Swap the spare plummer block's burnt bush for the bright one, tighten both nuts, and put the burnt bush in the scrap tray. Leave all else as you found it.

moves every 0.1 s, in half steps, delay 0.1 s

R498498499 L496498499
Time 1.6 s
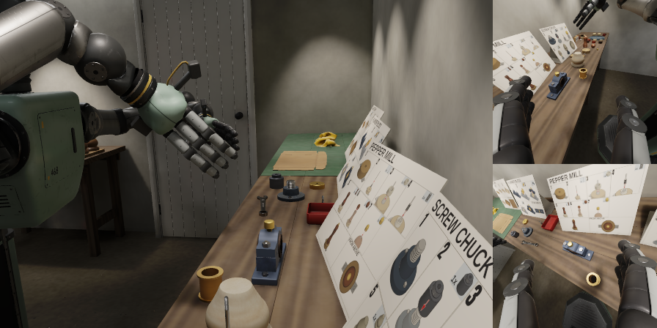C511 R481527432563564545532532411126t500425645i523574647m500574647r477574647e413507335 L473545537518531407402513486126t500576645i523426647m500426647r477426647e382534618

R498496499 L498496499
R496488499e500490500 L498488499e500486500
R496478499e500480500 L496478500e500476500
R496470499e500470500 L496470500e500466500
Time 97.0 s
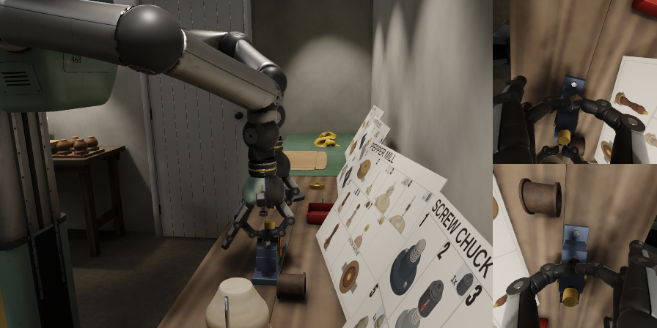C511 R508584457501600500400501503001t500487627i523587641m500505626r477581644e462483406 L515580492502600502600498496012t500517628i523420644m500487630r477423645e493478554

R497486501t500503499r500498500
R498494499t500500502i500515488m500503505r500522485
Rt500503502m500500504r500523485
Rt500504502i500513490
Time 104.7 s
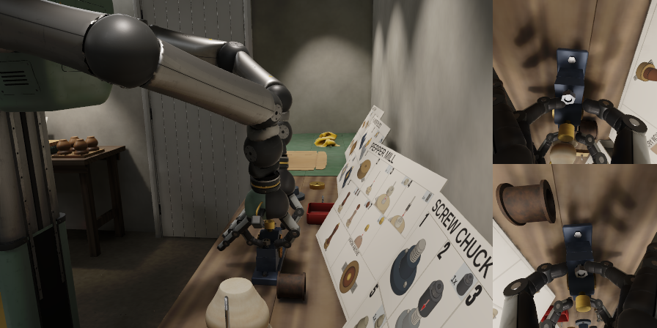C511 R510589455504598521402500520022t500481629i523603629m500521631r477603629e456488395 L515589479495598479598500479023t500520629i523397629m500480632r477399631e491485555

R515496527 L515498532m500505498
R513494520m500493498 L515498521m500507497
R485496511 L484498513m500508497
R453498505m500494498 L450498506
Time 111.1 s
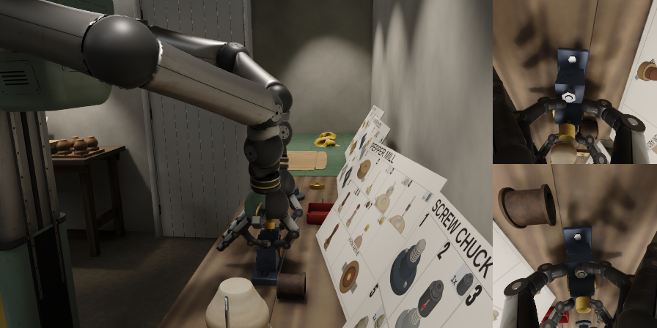C511 R509589454504598520402499520021t500481628i523603629m500520630r477603629e456489396 L515589479495598480598500479022t500519628i523397629m500479631r477399631e491485556

R518498537m500497501 L515500532
R517498522 L517498522m500505499
R499496502m500494499 L498498499m500506498
R475498486m500496499 L476498480
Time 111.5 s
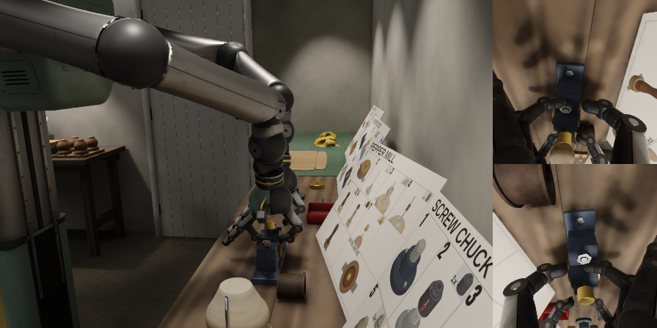C511 R512589461504598520402500520020t500481628i523603629m500519631r477603629e458489400 L518589485496598479598500480021t500519628i523397629m500481631r477399631e491485558

R471498482m500499500 L470496479t500500501m500501500
R479498487 L477494478m500498501
R488498493m500501499 L486494481m500498501
hold
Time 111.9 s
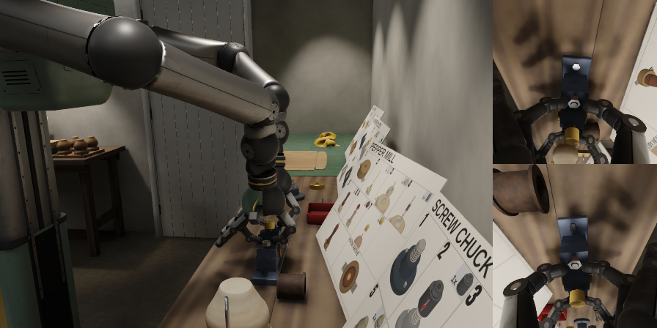C511 R508589458505598520402500520019t500481629i523603629m500517631r477603629e456489396 L513589481496598479598500479019t500519629i523397629m500483631r477399631e491485558

R500500500
L499500504
hold
hold
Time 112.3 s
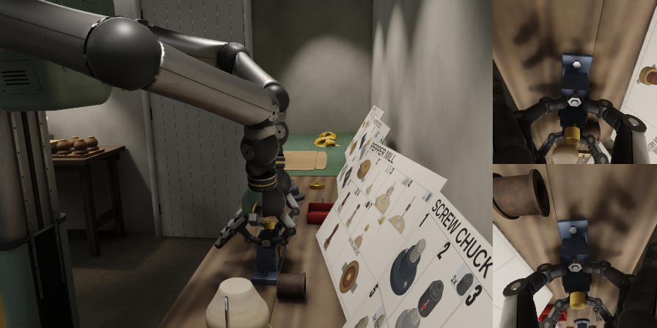C511 R508589458504598521402500520020t500481629i523603629m500518630r477603629e456489395 L513589481495598479598500479020t500519629i523397629m500482631r477399631e491486557

hold
hold
hold
R498498499
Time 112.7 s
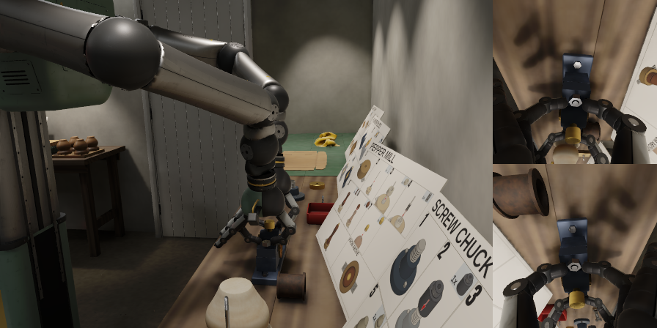C511 R508589458504598521402500520020t500481629i523603629m500518630r477603629e456489395 L513589481495598479598500479020t500519629i523397629m500482631r477399631e491486558

hold
hold
R507498483 L508498486
R514500469 L518498477
R510500485 L511500489
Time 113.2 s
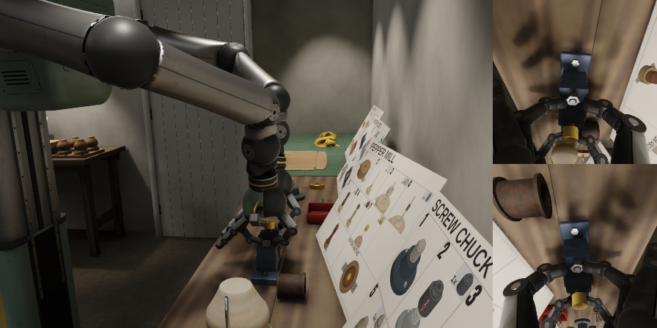C511 R509589454504598520402500520022t500481629i523603629m500520631r477603629e455489395 L515589478495598479598500479022t500519629i523397629m500480631r477399631e491486554

R503500510 L502500512m500502499
R502500527m500496499 L502500527m500503499
R506498533m500495499 L508500533m500504499
R515496527 L514498529m500505498
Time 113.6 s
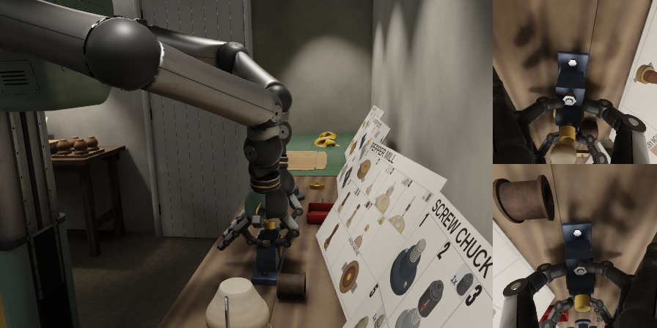C511 R510590457504598521402500520023t500480628i523603629m500522631r477603629e457490397 L515589481495598480598500479024t500519629i523397629m500478632r477399631e491486557

R515496521m500493499 L513496520m500507497
R484496513 L484498513m500508497
R452498507m500493498 L454498508
R459498495m500498499 L459498495m500501500
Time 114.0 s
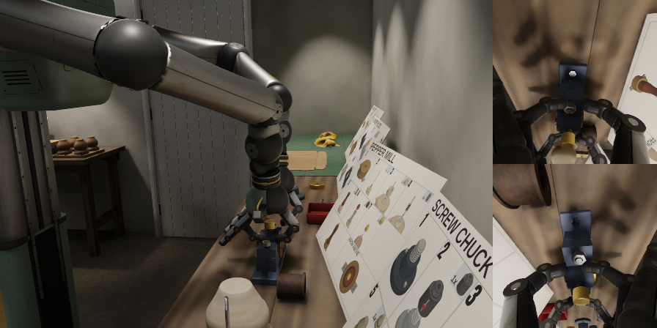C511 R507589461504598520402500520017t500480628i523603629m500515631r477603629e456490397 L513590485495598479598500479017t500519629i523397629m500485630r477399631e491486562

R483498483m500502500 L481498482m500498501
R490502472 L488500471m500497501
R487502469t500504499 L485500468t500497498
R478500474 L479498472t500496498
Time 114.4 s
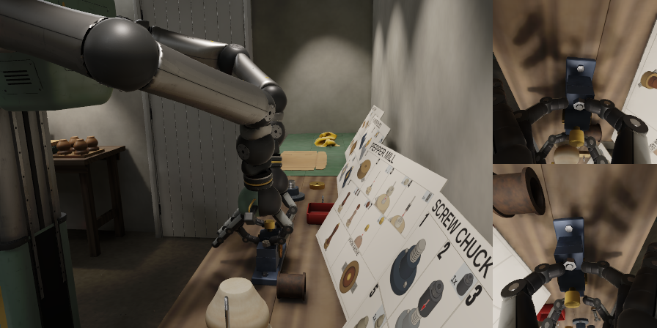C511 R506589457505598520402500520022t500477630i523603629m500517631r477603629e454490393 L512590481496598479598500480023t500523630i523397629m500483630r477399631e491486559

R480498481t500505498m500501500 L478496478t500495498
R511498489t500506498 L509496488
R543498495 L543498495t500495498
R537500510t500501500 L538500507t500499499
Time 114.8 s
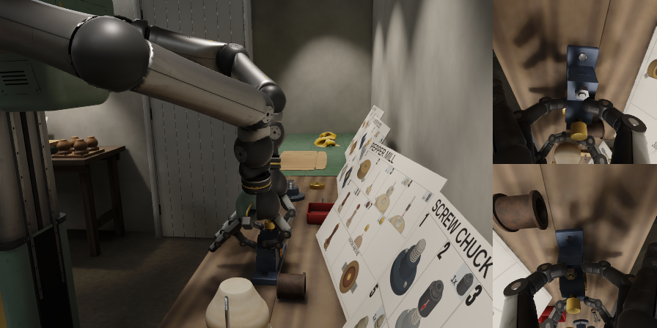C511 R508589453504598521402500520018t500482629i523603629m500518631r477603629e454489393 L513589477496598480598500479019t500518628i523397629m500482630r477399631e491486554

R513502520t500499500 L513502520t500501500
R503500529 L503500529
R506498539 L507500535t500501501
R514496540t500499500 L516500530m500504499
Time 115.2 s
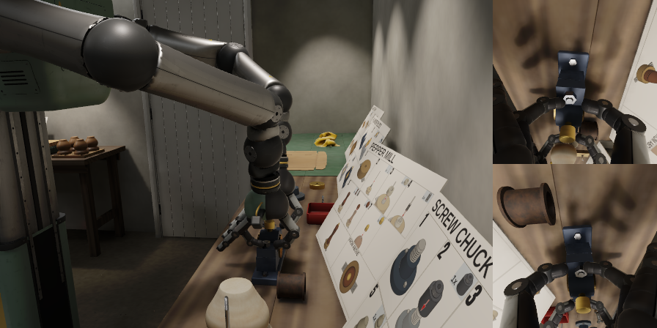C511 R509589455504598521402500520021t500481629i523603629m500520630r477603629e456490395 L515589480495598480598500479023t500519628i523397629m500479632r477399631e491486556

R516498526m500496500 L516500524m500505498
R486498514m500495499 L485498516m500506498
R453498505m500495499 L452498507m500506498
R458498492m500499499e491498479 L456498491m500501500
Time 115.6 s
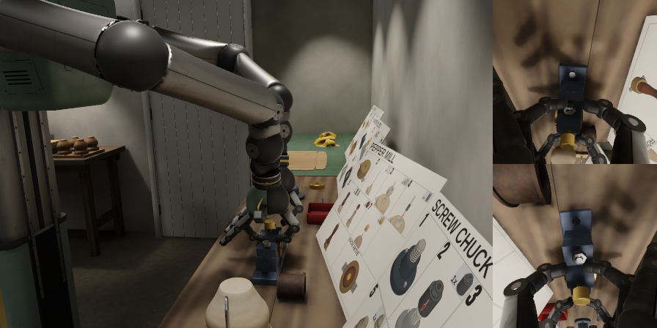C511 R509590461504598520402500520019t500481628i523603629m500518631r477603629e457490399 L515590486495598479598500479019t500519629i523397629m500483630r477399631e491486560

R482498480 L480496479e504498480
R492500471m500501500 L491496468m500498501
R487502467 L487496458
R478500470t500504499 L476498463m500499500
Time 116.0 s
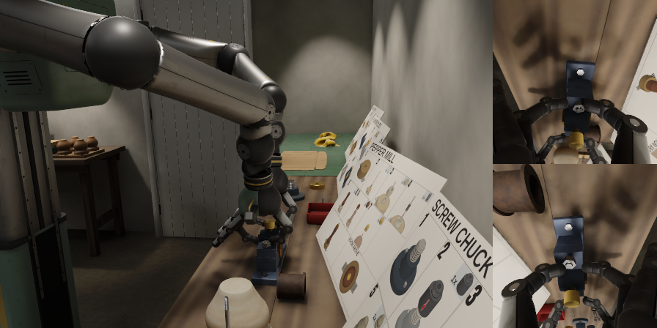C511 R506589458505598520402501520022t500477630i523603629m500518631r477603629e455489393 L512589482496598479598500480022t500522630i523397629m500483631r477399630e491486559

R477500476 L477498478t500496498
R509498488t500505498 L507498488
R543498495 L543498495t500496498
R538500508t500501500 L539500509t500499500
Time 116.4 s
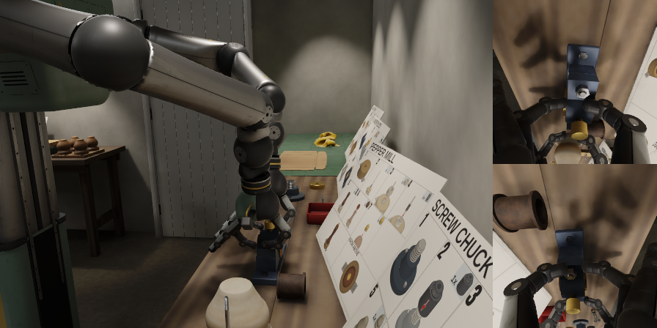C511 R506589453505598521402500520019t500481629i523603629m500518631r477603629e453489391 L512589477496598480598500479020t500519629i523397629m500482630r477399630e491486556

R513502520t500499500 L515504521
R503498529 L502502529t500501500
R506496539t500499500 L506502535t500501500
R517496539 L515502534
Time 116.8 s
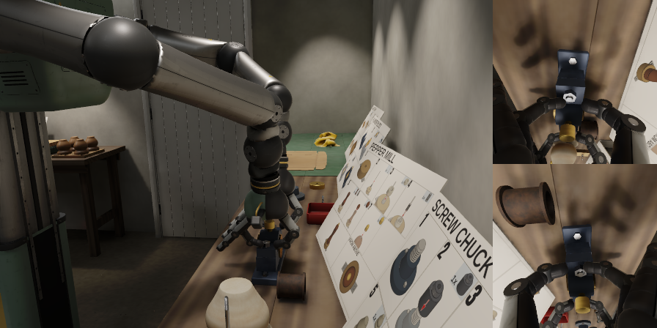C511 R510589456504598521402500520023t500481629i523603629m500521631r477603629e457490397 L515589480495598480598500479023t500519629i523397629m500479631r477399630e491486557

R516498526m500496499 L516500526m500505499
R486498514m500494498 L487500516
R453498505 L453498505
R458498492m500499500 L456498491m500501500
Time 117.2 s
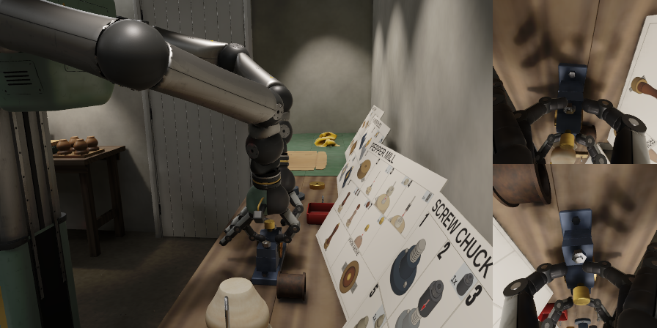C511 R508589461504598520402500520019t500480629i523603629m500517630r477603629e457490397 L513590485495598479598500479019t500519629i523397629m500483630r477399630e491486562

R480498479m500501500 L480496481m500499500
R490502470 L490498472
R487504469t500503499 L485500466t500497499
R479502472t500504498 L479498472t500496499
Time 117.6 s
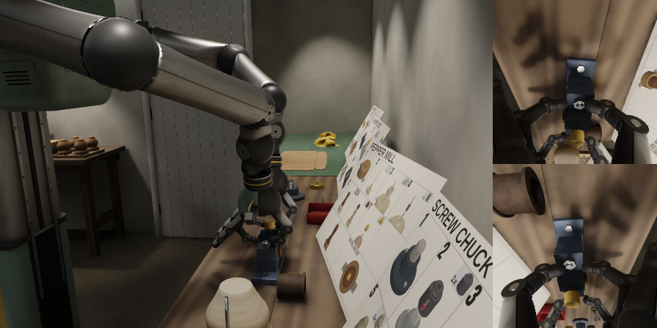C511 R506589458505598521402501520022t500477630i523603629m500518630r477603629e455490394 L512589482496598479598500480023t500523630i523397629m500482631r477399630e491486560

R480498481t500505498 L480496481t500495499
R511498489 L511498489
R543498495 L543498495t500495499
R538500508t500501500 L538500507t500499499
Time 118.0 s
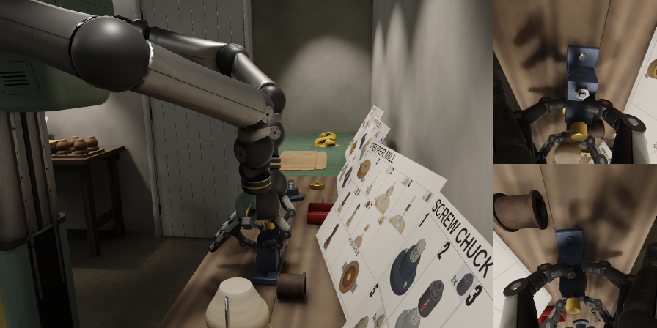C511 R507589453505598521402500520019t500481628i523603629m500518630r477603629e453490391 L512589477496598480598500479019t500519629i523397629m500482631r477399630e491487556

R513502520t500499500 L513502520t500501500
R503500529t500499501 L502502529
R506498539 L507502535
R514496540m500498502 L515500532m500503499r500498498
